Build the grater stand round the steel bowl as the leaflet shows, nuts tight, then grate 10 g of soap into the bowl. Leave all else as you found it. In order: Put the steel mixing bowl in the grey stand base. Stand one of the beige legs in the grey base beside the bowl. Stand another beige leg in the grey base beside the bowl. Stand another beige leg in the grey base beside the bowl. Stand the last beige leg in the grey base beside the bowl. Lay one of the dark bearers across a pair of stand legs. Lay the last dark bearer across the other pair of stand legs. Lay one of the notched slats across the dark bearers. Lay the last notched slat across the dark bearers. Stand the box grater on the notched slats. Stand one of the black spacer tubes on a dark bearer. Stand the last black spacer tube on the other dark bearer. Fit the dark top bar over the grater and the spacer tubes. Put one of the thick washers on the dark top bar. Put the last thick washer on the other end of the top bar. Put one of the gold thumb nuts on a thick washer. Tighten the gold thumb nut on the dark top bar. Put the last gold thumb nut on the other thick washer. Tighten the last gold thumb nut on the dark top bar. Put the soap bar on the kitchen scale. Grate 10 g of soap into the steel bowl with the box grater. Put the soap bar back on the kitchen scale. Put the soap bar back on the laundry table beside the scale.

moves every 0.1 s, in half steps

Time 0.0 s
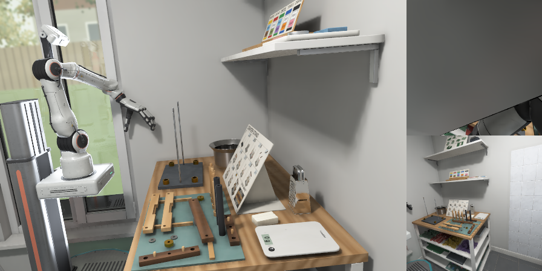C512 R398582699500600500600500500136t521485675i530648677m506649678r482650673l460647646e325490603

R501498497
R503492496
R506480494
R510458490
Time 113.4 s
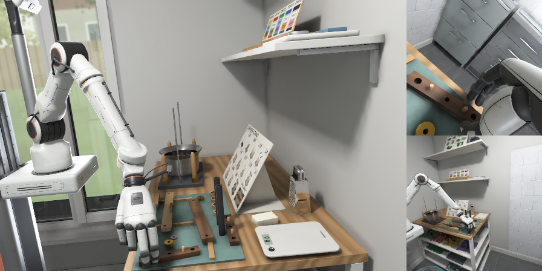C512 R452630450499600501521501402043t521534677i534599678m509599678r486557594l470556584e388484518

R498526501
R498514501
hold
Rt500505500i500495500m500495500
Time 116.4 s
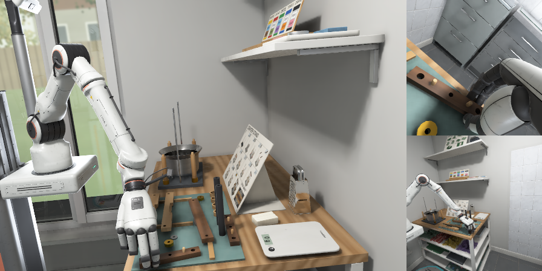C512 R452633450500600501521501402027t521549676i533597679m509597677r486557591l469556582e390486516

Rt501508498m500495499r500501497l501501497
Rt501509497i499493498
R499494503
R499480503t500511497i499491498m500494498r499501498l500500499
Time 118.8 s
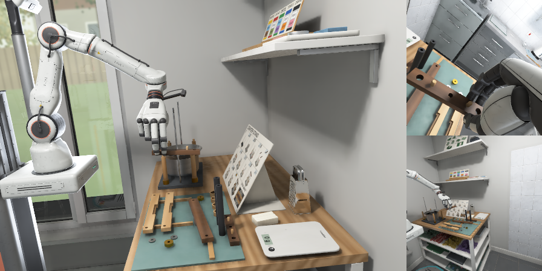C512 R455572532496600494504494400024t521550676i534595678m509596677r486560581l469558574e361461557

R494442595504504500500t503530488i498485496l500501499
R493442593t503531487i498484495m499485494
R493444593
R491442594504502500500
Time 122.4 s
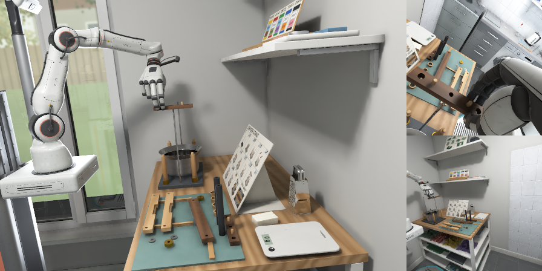C512 R449540602504600498498498400024t521551675i533596678m508596677r486561580l469559573e362464573

R498506497
R498508497
R500508496
hold
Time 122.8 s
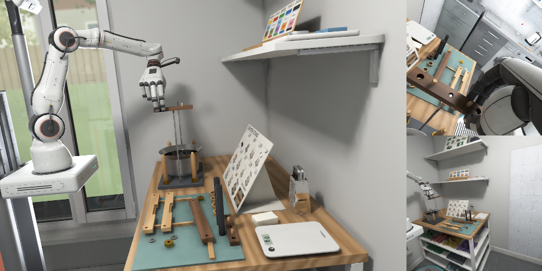C512 R449542601504600498498498400024t521551675i534595678m509596677r485561579l468559572e362464573

R498500497
hold
hold
R498512497
R498528497
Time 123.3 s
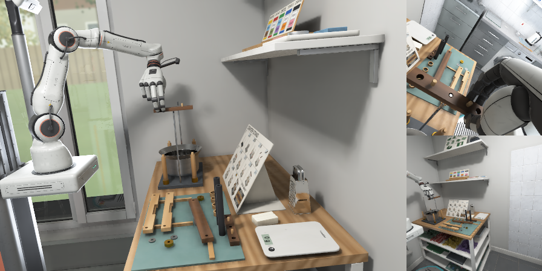C512 R449543601504600498498498400024t521551675i534595678m509596677r485561579l468559572e362464573

R499554498
R499574498500500500500
R499588498
R499590498
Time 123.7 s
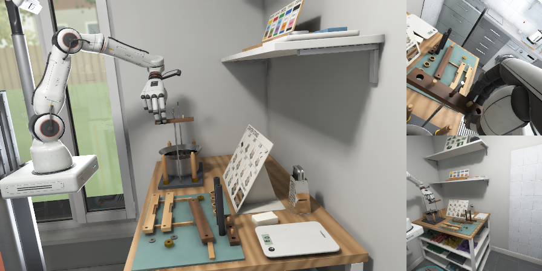C512 R449559601503600497498497400024t520551675i534595678m509596677r485561579l468559572e365465575

R498590497
R498592497501500502500
R499588498
R499584498
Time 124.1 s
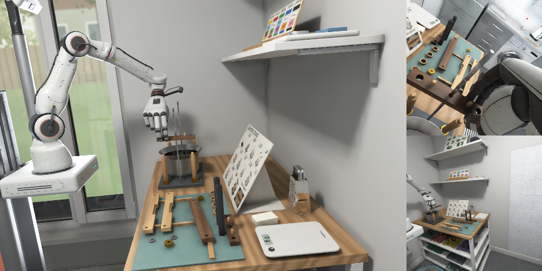C512 R449579601502600497498497400024t520551675i534595678m509596677r485561579l468559572e371469580

R498564497
R498546497
R499526498
R498520497
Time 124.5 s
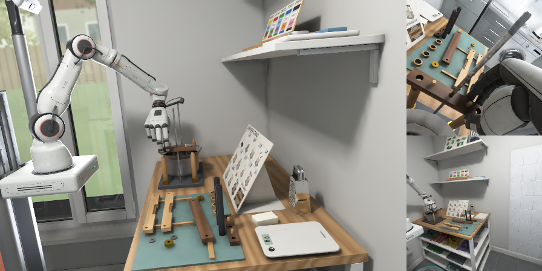C512 R449591601502600497498497400024t520551675i534595678m509596677r485561579l468559572e374471583

hold
hold
hold
R497498499
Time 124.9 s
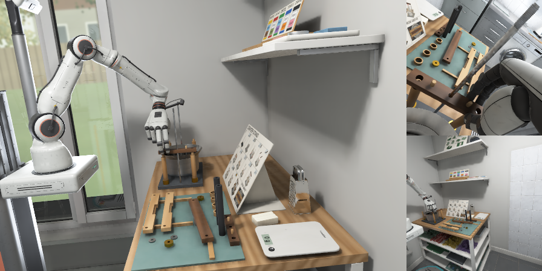C512 R449592601502600498498498400024t520551675i534595678m509596677r485561579l468559572e375472583

hold
hold
R499500498500502500500
R499502498
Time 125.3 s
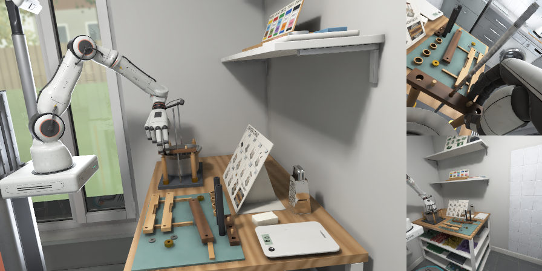C512 R449592601502600498498498400024t520551675i534595678m509596677r485561579l468559572e375472583

R499510498499502498500
R499516498
R499520498
R499518498
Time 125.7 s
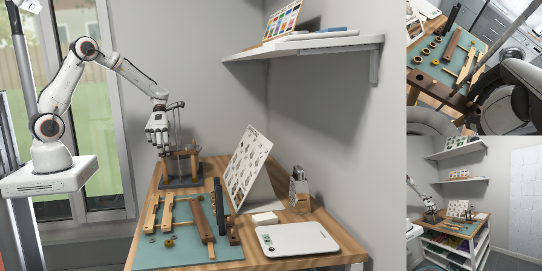C512 R449596601503600497496497400024t520551675i534595678m509596677r485561579l468559572e376473584

R499512498t504530488m500484494
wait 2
Rt502515495i499491498m499492497
Rt499500500i499500500m499500500
R499502498t500499500i500501500m500501500
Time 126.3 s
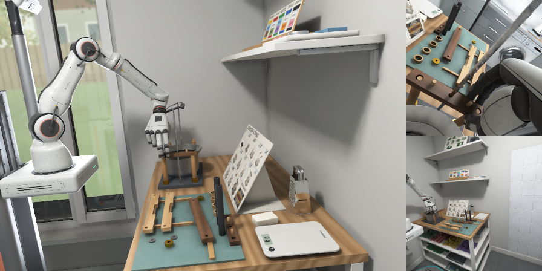C512 R449597601503600497496497400025t520550676i534596678m509597677r485561579l468559572e377473585

Rt500499500i500502500m500501500
Rt500499500i500502500m500502500
Rt500498500i500502500m500502500
R498498497t501488500i500504500m500506500r500497504l501497503
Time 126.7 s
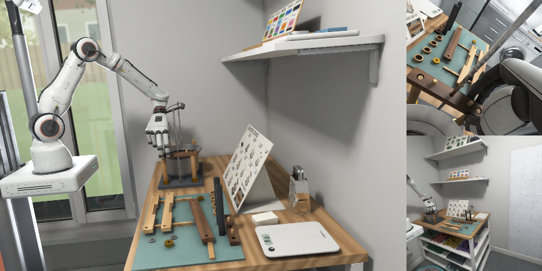C512 R449597601503600497497497400032t520547676i534599678m509600677r485561580l468559572e377474585

Rt501488501m500505501r500498504l501498504
Rt501491501i500501500m500502501r500497509l501498507
Ri500498500m500498500r500500506l501499505
Rt500498500i500497500m500496500r500499504
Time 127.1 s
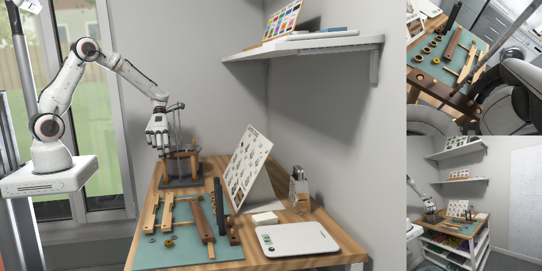C512 R449597601503600497497497400045t521536677i534600678m509603678r486558588l469556580e377474585

Rm500496500r500500503l501500502
R499496498m500497500r500500503l501500502
Rr500500503l501500502
R499492498r500500503l500500503
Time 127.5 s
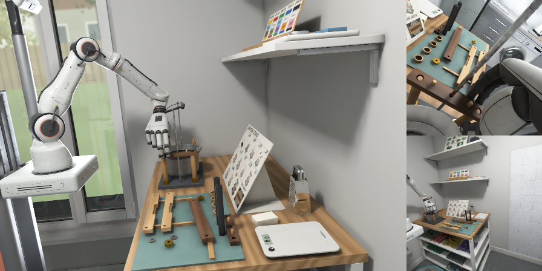C512 R449597601503600497497497400043t521535677i534599678m509599678r486558592l470556582e377473585

R498486497r500499502
R498474497l501500502
R497460499
R497458499
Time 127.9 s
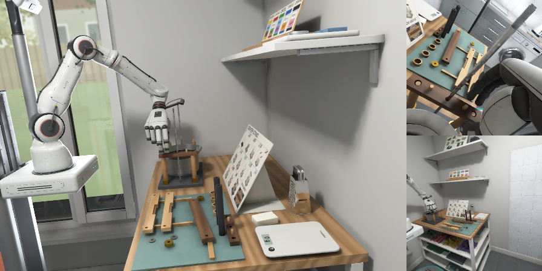C512 R449590601503600497497497400043t521535677i534599678m509599678r486557594l470556585e375472583

R499468498
R499482498
R499492498
hold
hold
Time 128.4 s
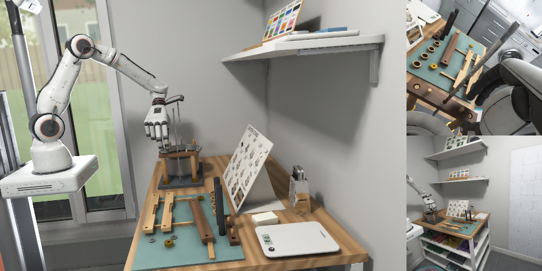C512 R449587601503600497497497400043t521535677i534599678m509599678r486557594l470556585e373471582

R497494483504496503500t500498500i500502500m500502500
R499488466505490504500
R502482437508484507500
R505480415512478509500
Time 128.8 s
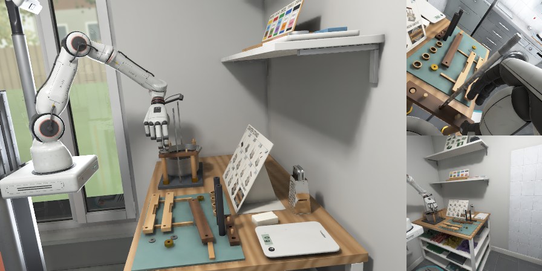C512 R449586595500600501504501400047t521533677i534600678m509601678r486557594l470556585e370467576

R512484395512474509500
R519490391510474510500
R527496393509474509500
R532500393510474506500
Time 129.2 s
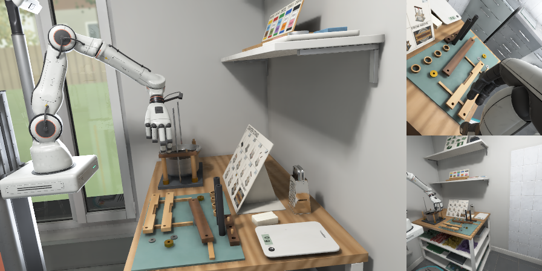C512 R453584573490599510523512403047t521533677i534601678m509601678r486557594l470556585e364463564

R534502392509474504500
R534504394506476503500
R535508395506476503500
R535510395505476502500
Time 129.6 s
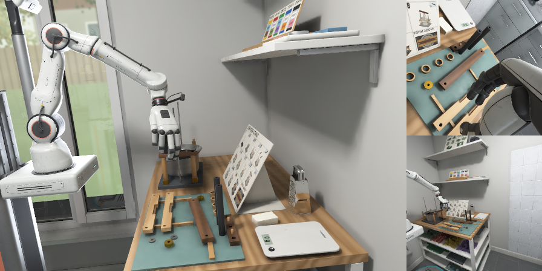C512 R460585550483597515540521411047t521533677i534601678m509601678r486557594l470556585e364462557

R534510396506476499500
R535510398506476499500
R535512395503476498500
R535514395503476496500
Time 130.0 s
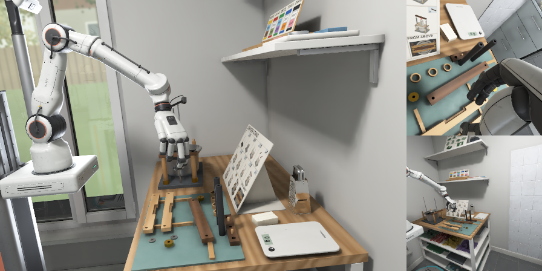C512 R466587530479596517554526420047t521533677i534601678m509601678r486557594l470556585e369464550

R533516399504476495500
R532516402503478494500
R531516405501478493500
R530518406501478493500
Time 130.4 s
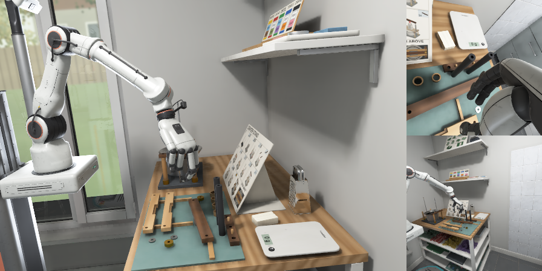C512 R473591506478596517570528434047t521533677i534601678m509601678r486557594l470556585e376468541

R530520410500480491500
R531520416498480492500
R533520420498480492500
R532522427500480491500
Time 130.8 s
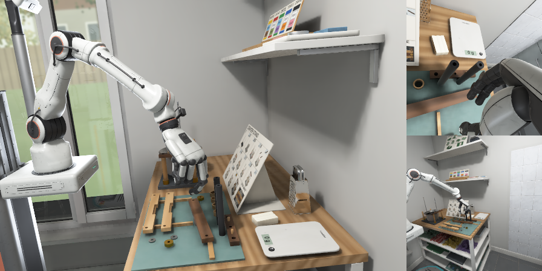C512 R480596488479597514580525446047t521533677i534601678m509601678r486557594l470556585e383474532

R535524432499480489500
R539526439497480490500
R543528451497478490500
R546530463499476489500
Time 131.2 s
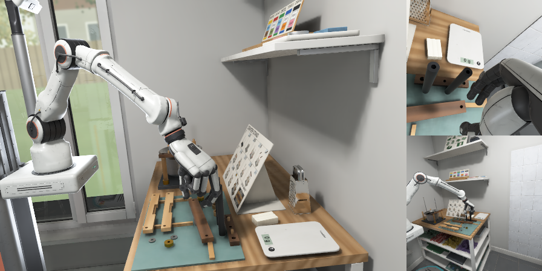C512 R489602474482598510589520460047t521533677i534601678m509601678r486557594l470556585e390482523

R549530473498474488500
R552532482496474489500
R554534490496472489500
R555536497498472488500
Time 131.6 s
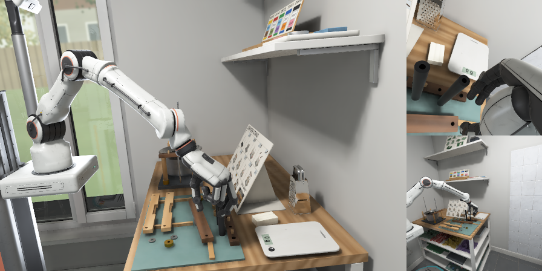C512 R498608468486599505596514476047t521533677i534601678m509601678r486557594l470556585e397493516

R553538500498472485500
R550538504497472486500
R544536505497474486500
R536534507499476487500
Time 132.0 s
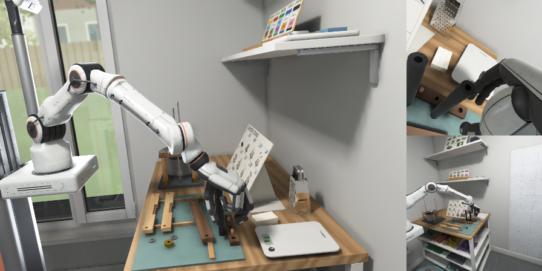C512 R511617467495600500600505499047t521533677i534601678m509601678r486557594l470556585e403504512

R522534506500484491500
R510528506
R503516505
R500504504501500497500
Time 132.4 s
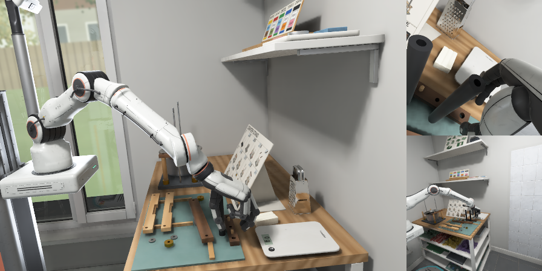C512 R514623468498600499600502507047t521533677i534601678m509601678r486557594l470556585e406509510

hold
hold
hold
hold
R497498504
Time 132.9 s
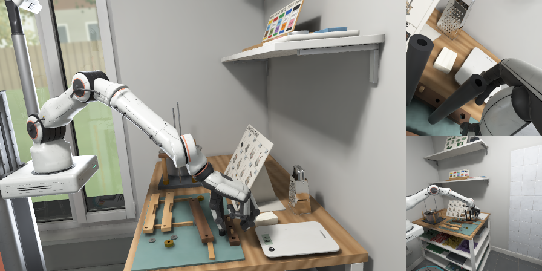C512 R514623468499600500600501507047t521533677i534601678m509601678r486557594l470556585e405509510

R497498506
hold
hold
hold
R498508501t500502500
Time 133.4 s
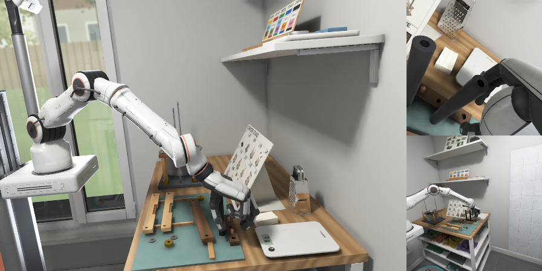C512 R514623468499600500600501507047t521533677i534601678m509601678r486557594l470556585e405509511

R497522499t501506499i499497499m500498499r500500499l500500499
R497536499t500501500i500498500m500498500r500500501l500499500
R498540501t500504499m500498500r500500499l500500499
R497536502t501509498i500496499m500496499r500501496l501501497
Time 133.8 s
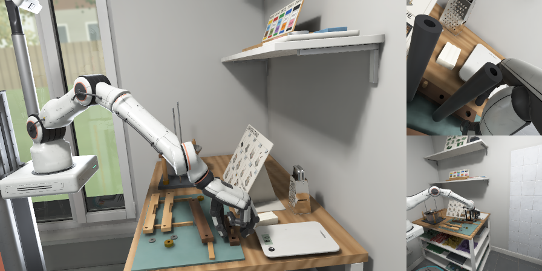C512 R514630468499600500600501507042t521536676i534599678m509599677r486557594l470555584e407513509

R498526501t500498500i500500501m500500501r500500501l501500500
R498512501i500501501m500501501r500500502
hold
hold
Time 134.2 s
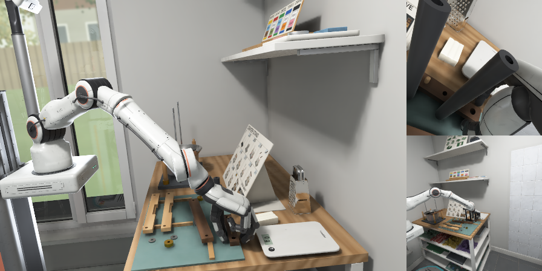C512 R514634468499600500600501507040t521537676i534598678m509599678r486557594l470555584e408515509

Rt500499501i500496500m500497500
Rt500502501i500493500m500495500
Ri500493500m500495500
Rt500503501i500493500m500495500
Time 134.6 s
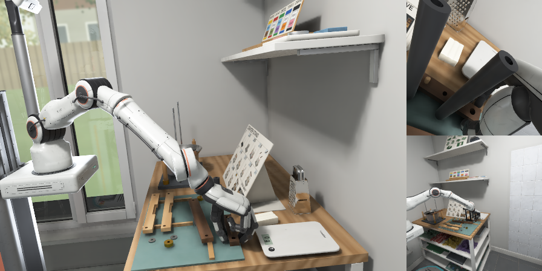C512 R514634468499600500600501507033t521538677i534591679m509593678r486557594l470555584e408515509

Rt500504500i500493500m500495500
Rt500505500i500493500m500495500
Rt500501500i500498500m500494500
Ri499499499m500494500
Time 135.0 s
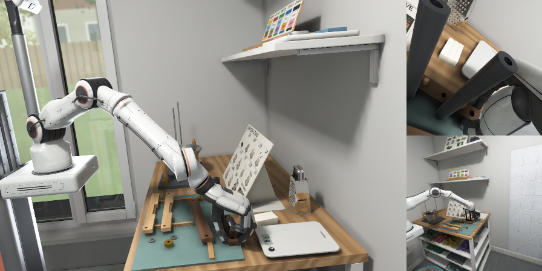C512 R514634468499600500600501506027t521538677i534587679m509587678r486557594l470555584e408515509

Rm500498500
Rt501516496i499490497m500495497r500500498l500500499
Rt502530491i498484495m499489494r500500496l500500496
Rt504540486i497480493m499484492r500500496l501500496
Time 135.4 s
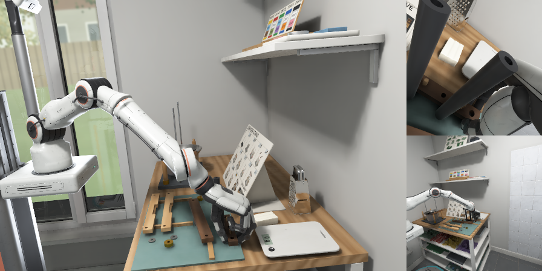C512 R514634468499600500600501506024t521540677i534585678m509586678r486557591l470556582e408515509

Rr500500496l501501496
Rr500500496l501501496
Rr500501496
Rr500501496l500501497
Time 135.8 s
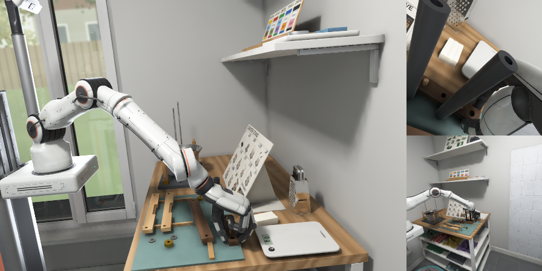C512 R514634468499600500600501506024t521540677i534585678m509586677r486557586l470557577e408515509

Rr500501496l500501497
R498500501
R498488501r499501497l500501497
R499470503
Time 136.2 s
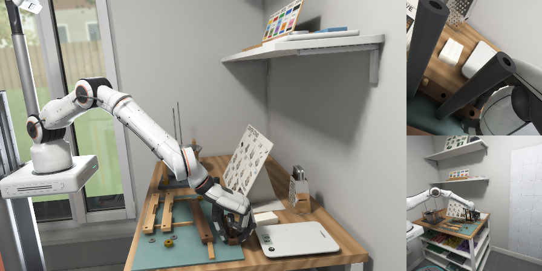C512 R514632468499600500600501506024t521541677i534585678m509586677r486558581l469558573e407515509

R504446503501498497500t504537487r499502498l500501498
R507430505501494497500
R521416509501486497500
R535408522500480496500r500502499
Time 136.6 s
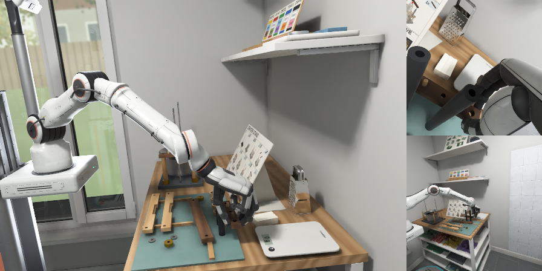C512 R518617469502600500599498514024t521541677i534585678m509586677r486560580l469559572e406510510

R539408540500476496500
R534416561499474498500
R525426578500474500500
R518434589501476502500
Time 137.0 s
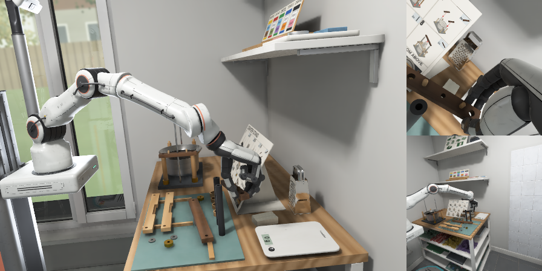C512 R525600483503600499595498532024t521541677i534585678m509586677r486561580l469559572e407507515

R508442596502476503500
R501448600503476505500
R495452601501478506500
R491454603501478506500
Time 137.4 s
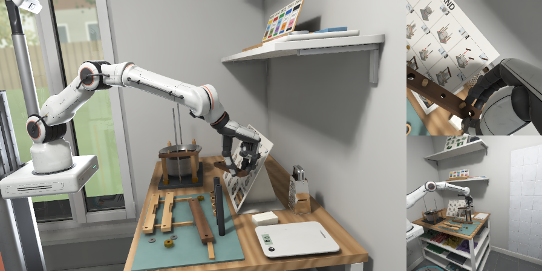C512 R526589504500600499588501548024t521541677i534585678m509586677r486561580l469559572e407501523

R489456603503478505500
R487458604504478507500
R484460603502480508500
R484460603501480506500
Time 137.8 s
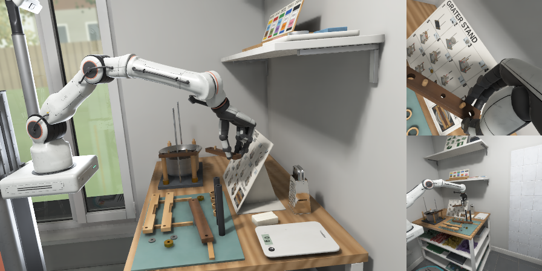C512 R524580527495600500579504561024t521541677i534585678m509586677r486561580l469559572e407495531

R481460602502480503500
R480462603503480505500
R478464604503482505500
R479464601502482503500
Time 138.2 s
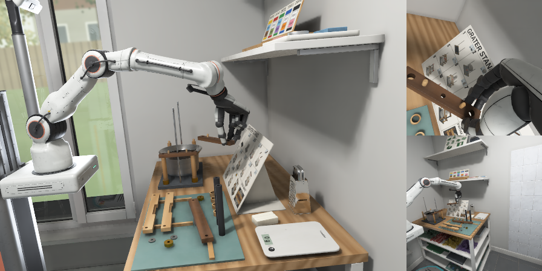C512 R520573549493600499569506572024t521541677i534585678m509586677r486561580l469559572e405490540

R477462602502480503500
R476462600502480503500
R473464600502482503500
R472464601501482502500
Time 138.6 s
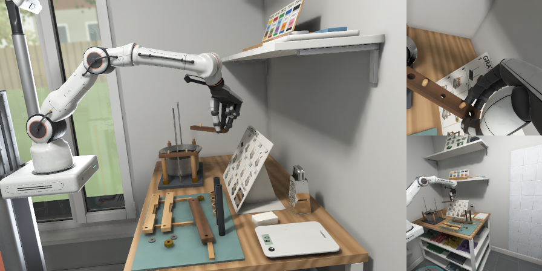C512 R515565571491600498558507581024t521541677i534585678m509586677r486561580l469559572e403487548

R471464599501482502500
R469464600501482502500
R469466600503484501500
R469464600503484501500
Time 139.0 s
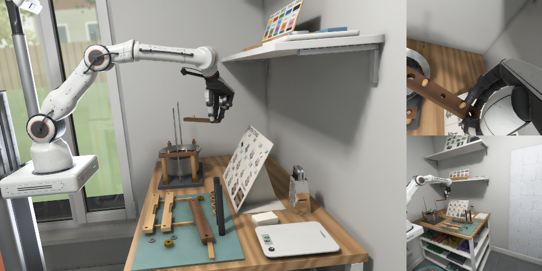C512 R509557593491600497547507588024t521541677i534585678m509586677r486561580l469559572e401484556

R465464597503482501500
R465466597503482501500
R463466598503482501500
R464466596503484501500
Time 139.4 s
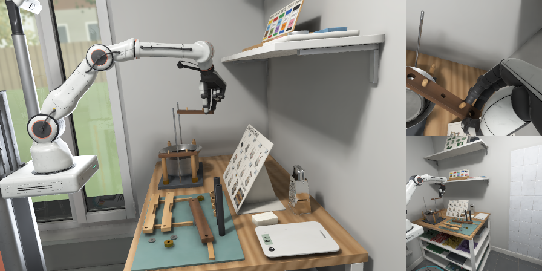C512 R502550615492600497534506594024t521541677i534585678m509586677r486561580l469559572e399484564

R461466595503484501500
R460468593502484499500
R458468597503482498500
R457468595503482498500
